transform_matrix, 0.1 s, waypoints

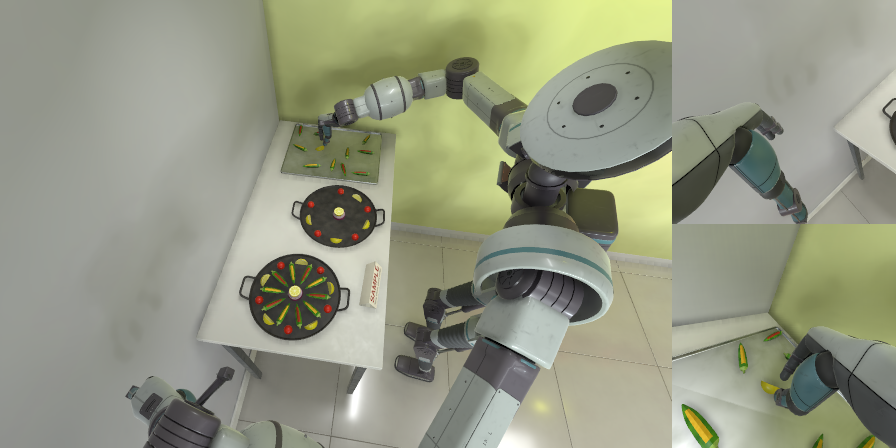R 792 -454 927, 10 8 -99, 69 -72 1, 6, tips 21 39 153, 24 77 155, 9 54 93. L 638 659 1150, 0 0 -100, -100 0 0, 119, tips 21 13 152, 30 -130 154, 6 -130 154. Base. Camera 333 611 1925, 19 -54 -82, -93 -37 3
right matrix: 0.715 0.691 0.102 0.792 0.687 -0.722 0.078 -0.454 0.128 0.014 -0.992 0.927; gripper: 0.006; thumb: 0.021 0.039 0.153; index: 0.024 0.077 0.155; middle: 0.009 0.054 0.093
left matrix: 0.000 -1.000 0.000 0.638 -1.000 0.000 0.002 0.659 -0.002 0.000 -1.000 1.150; gripper: 0.119; thumb: 0.021 0.013 0.152; index: 0.030 -0.130 0.154; middle: 0.006 -0.130 0.154
base: 0.000 0.000 0.000

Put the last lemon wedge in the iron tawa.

right matrix: 0.715 0.691 0.102 0.803 0.687 -0.722 0.078 -0.454 0.128 0.014 -0.992 0.911; gripper: 0.013; thumb: 0.021 0.035 0.153; index: 0.023 0.082 0.155
left matrix: 0.001 -1.000 0.000 0.639 -1.000 -0.001 -0.001 0.659 0.001 0.000 -1.000 1.150
